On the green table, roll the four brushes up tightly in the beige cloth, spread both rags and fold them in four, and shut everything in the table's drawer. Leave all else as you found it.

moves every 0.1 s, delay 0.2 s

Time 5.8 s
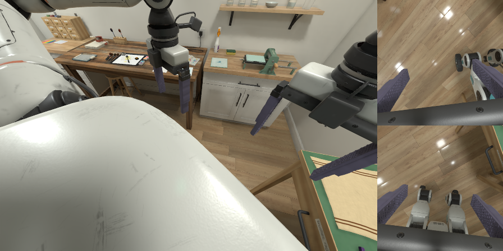C551 R552565285500600500561500421128e593515225 L485570338500600500562500421128e410504330 E552551

B500500515
R501500499 L501500500 B500500507
B502500502
B509500500
B519500500
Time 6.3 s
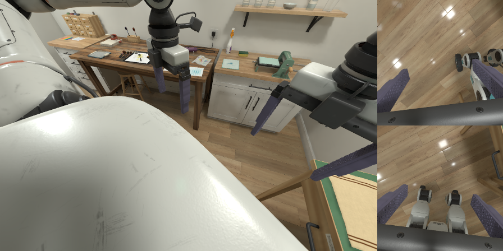C551 R553565285500600500561500421128e594515225 L485570338500600500562500421128e411504330 E552551

B529500500
B538500500
B546500500
B552500500
B558500500
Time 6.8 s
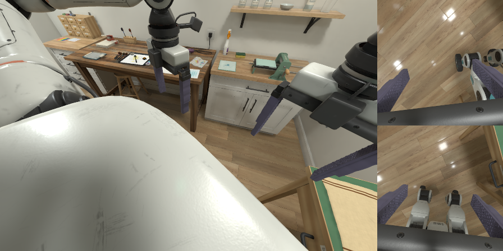C550 R553564285500600500561500421128e592515223 L485570338500600500562500421128e409504328 E552551

B562500501
B565500501
B567500500
B567500500
B564500500
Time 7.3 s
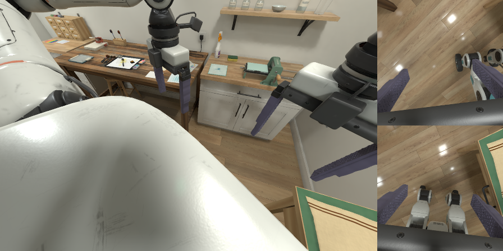C551 R553565285500600500561500421128e594515225 L485570338500600500562500421128e411504330 E552551

B561500500
B557500500
B552500500
B544500500
B536500500
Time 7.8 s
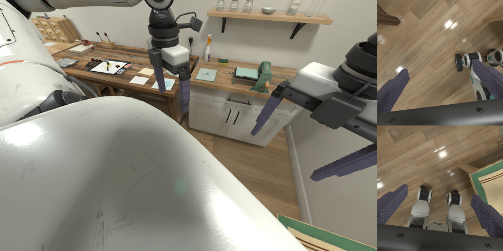C551 R553565285500600500561500421128e593515224 L485570338500600500562500421128e410504330 E552551

L499499499 B528500500
B519500500
B508500500
hold
hold
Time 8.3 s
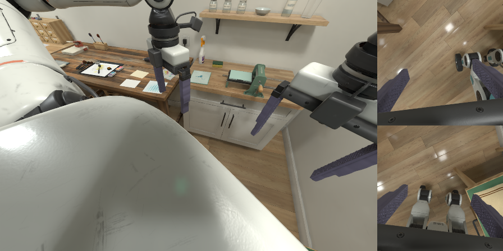C551 R552565285500600500561500421128e593515224 L485570337500600500562500421128e410503329 E552551

hold
hold
hold
hold
E497500
